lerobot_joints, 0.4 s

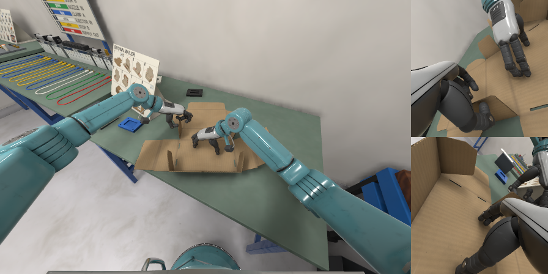R joints 52 12 -44 86 52 -73 -23, 529 -1 815, 2 1 -100, 38 92 2, 92, tips 15 -8 124, 21 99 126, 4 98 124. L joints 78 29 -71 61 105 -55 -53, 628 110 864, 6 -17 -98, -33 93 -18, 17, tips 19 -26 106, 17 -73 108, 6 -43 74. Torso joints 250. Base. Head 0 49. Camera 166 0 1302, 66 0 -75, 0 -100 0
{"right_j1.pos": 52.0, "right_j2.pos": 12.1, "right_j3.pos": -44.3, "right_j4.pos": 86.2, "right_j5.pos": 51.6, "right_j6.pos": -73.4, "right_j7.pos": -22.6, "right_grip.pos": 96, "right_thumb_x.pos": 14.8, "right_thumb_y.pos": -8.4, "right_thumb_z.pos": 123.6, "right_index_x.pos": 20.9, "right_index_y.pos": 99.0, "right_index_z.pos": 125.6, "right_middle_x.pos": 4.5, "right_middle_y.pos": 97.6, "right_middle_z.pos": 123.8, "left_j1.pos": 78.4, "left_j2.pos": 28.6, "left_j3.pos": -70.8, "left_j4.pos": 61.5, "left_j5.pos": 105.5, "left_j6.pos": -54.5, "left_j7.pos": -52.8, "left_grip.pos": 18, "left_thumb_x.pos": 18.7, "left_thumb_y.pos": -26.2, "left_thumb_z.pos": 105.8, "left_index_x.pos": 16.6, "left_index_y.pos": -72.7, "left_index_z.pos": 108.0, "left_middle_x.pos": 6.0, "left_middle_y.pos": -43.4, "left_middle_z.pos": 74.2, "t1.pos": 250.2, "forward.pos": 0.0, "left.pos": 0.0, "turn_left.pos": 0.0, "pan.pos": 0.1, "tilt.pos": 48.7}

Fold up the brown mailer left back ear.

{"right_j1.pos": 51.5, "right_j2.pos": 12.2, "right_j3.pos": -44.6, "right_j4.pos": 85.2, "right_j5.pos": 51.6, "right_j6.pos": -73.1, "right_j7.pos": -23.2, "right_grip.pos": 92, "right_thumb_x.pos": 15.6, "right_thumb_y.pos": -4.9, "right_thumb_z.pos": 124.5, "right_index_x.pos": 21.0, "right_index_y.pos": 98.7, "right_index_z.pos": 125.7, "right_middle_x.pos": 4.3, "right_middle_y.pos": 98.0, "right_middle_z.pos": 125.0, "left_j1.pos": 83.2, "left_j2.pos": 17.5, "left_j3.pos": -79.8, "left_j4.pos": 53.6, "left_j5.pos": 99.0, "left_j6.pos": -55.3, "left_j7.pos": -44.0, "left_grip.pos": 26, "left_thumb_x.pos": 16.2, "left_thumb_y.pos": -17.5, "left_thumb_z.pos": 109.5, "left_index_x.pos": 16.6, "left_index_y.pos": -72.7, "left_index_z.pos": 108.1, "left_middle_x.pos": 6.0, "left_middle_y.pos": -43.5, "left_middle_z.pos": 74.7, "t1.pos": 248.5, "forward.pos": 0.0, "left.pos": 0.2, "turn_left.pos": 0.0, "pan.pos": 0.1, "tilt.pos": 48.7}
